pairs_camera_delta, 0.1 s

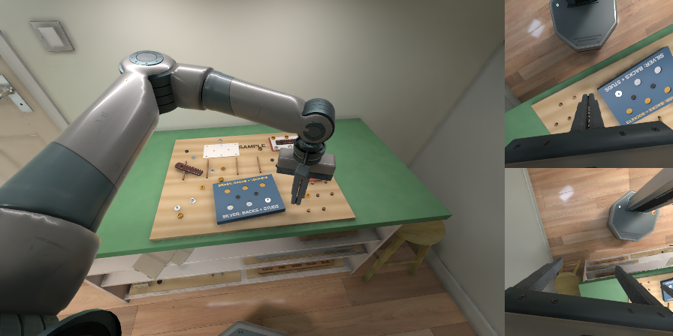R 542 91 227, 0 72 70, -98 -15 15, 128. L 127 91 578, 1 71 70, -98 -15 16, 3. Base. Head 12 44. Camera 544, 0 -71 -70

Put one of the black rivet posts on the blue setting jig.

R: position x=+0 y=+0 z=+0 rotation rx=+0.0 ry=+0.1 rz=-0.1 | L: position x=-50 y=-19 z=+15 rotation rx=-0.1 ry=-0.2 rz=+0.1 grip=-3 | base forward=+0 left=+0 turn_left=+0.0
